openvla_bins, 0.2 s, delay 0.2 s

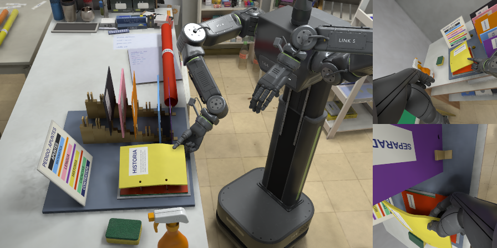R -38 79 1285, -67 44 -60, -18 69 70, 0, tips 12 34 104, 20 46 105, 5 46 105, -9 36 47, -19 36 43. L 229 -69 1125, -1 75 66, 80 -39 45, 81, tips 13 10 103, 18 -89 104, 3 -90 105, -11 -90 102, -24 -88 86. Base. Camera 990, 1 -75 -66

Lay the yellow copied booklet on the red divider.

129 131 129 138 135 125 0 128 128 128 128 128 128 128 128 128 128 128 128 128 128 128 128 128 128 128 128 128 255 128 128 128 128 128 128 128 128 128 128 128 128 128 128 128 128 128 128
